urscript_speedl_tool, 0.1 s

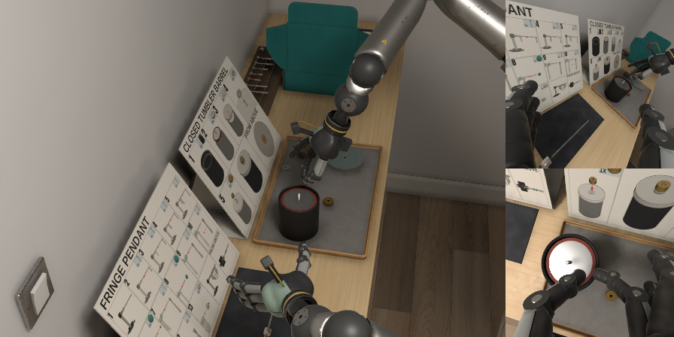R 94 1103 1304, -42 90 -5, -10 1 99, 8, tips 0 -14 145, 23 79 144, 0 12 147, -23 80 144. L 3 1007 915, -29 36 88, 86 -30 41, 126, tips 0 76 145, 23 -74 147, 0 -74 147, -23 -74 147. Base. Camera 1249, -2 64 77, 100 3 0

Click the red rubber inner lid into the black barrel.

speedl(in_tool([-0.096, 0.208, -0.056, -0.13, -0.38, 0.87]), a=5) # right
rq_move(196) # right
set_thumb([0.000, -0.020, 0.000]) # right
set_index([0.000, 0.010, 0.000]) # right
set_middle([0.000, 0.029, -0.010]) # right
set_ring([0.000, 0.021, -0.020]) # right
speedl(in_tool([0.000, 0.000, 0.000, 0.00, 0.00, 0.00]), a=5) # left
rq_move(0) # left
set_thumb([0.000, 0.000, 0.000]) # left
set_index([0.000, 0.000, 0.000]) # left
set_middle([0.000, 0.000, 0.000]) # left
set_ring([0.000, 0.000, 0.000]) # left
set_base([0.000, 0.000, 0.00])
